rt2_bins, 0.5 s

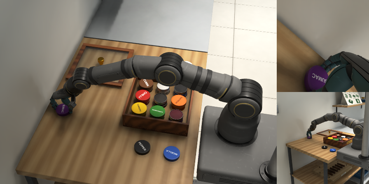R 716 -12 833, 0 0 -100, 99 -17 0, 52, tips 13 5 105, 18 70 105, 3 69 105. Base. Camera 233 846 1887, 14 -68 -72, -98 -20 -1

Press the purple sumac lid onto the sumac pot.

0 106 140 139 128 128 120 140 129 134 127 127 124 127 128 124 128 128 128 128
